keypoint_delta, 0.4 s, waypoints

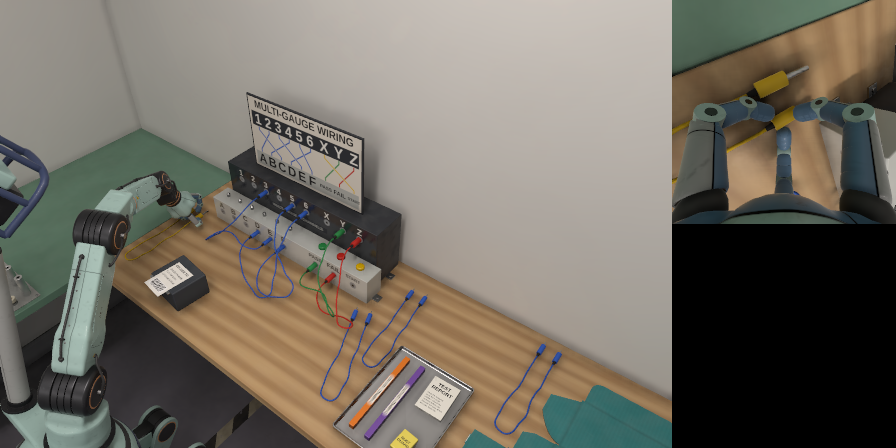R -505 1174 1435, 24 86 45, 97 -25 -4, 24, tips 0 -20 133, 17 10 133, -17 10 132. Base. Camera 1186, -2 65 76, 100 3 0

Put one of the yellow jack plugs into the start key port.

R500506499520494500480504502t500505500i495497499m505497499 B500500500
